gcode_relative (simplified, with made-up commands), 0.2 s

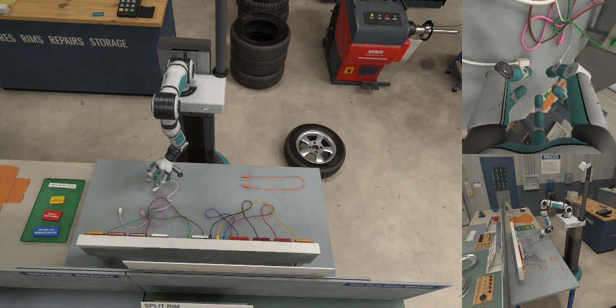R 432 -135 925, 55 -54 -64, -4 -78 62, 50, tips 0 -33 147, 31 -10 146, 20 27 146, -19 26 147, -31 -10 146. Base. Camera 1194 247 2393, -55 1 -84, -4 100 4

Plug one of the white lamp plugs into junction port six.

G91 G1 X15.5 Y-2.2 Z-17.2 A0.0 B0.0 C0.0 S50.6
